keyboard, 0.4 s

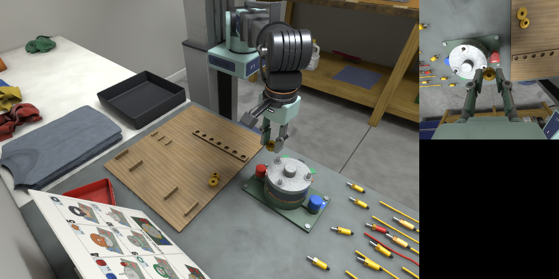R 126 416 431, -1 100 1, -68 -1 73, 27. Camera 581, -4 68 74, 100 6 0

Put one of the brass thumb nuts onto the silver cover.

> d60 f14 s42 e1 x9
